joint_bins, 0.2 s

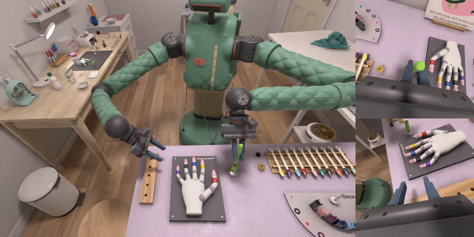R joints 69 42 -60 99 -72 74 -45, 799 -86 72, -8 70 -71, 99 11 0, 45. L joints 92 51 -84 121 -125 91 83, 779 215 123, 61 16 -78, 25 -97 0, 12. Torso joints 453. Base. Camera 1156 131 675, -67 -24 -71, -27 96 -7

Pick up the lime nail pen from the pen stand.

128 128 128 128 128 128 128 105 129 114 130 124 129 136 134 0 128 128 128 128
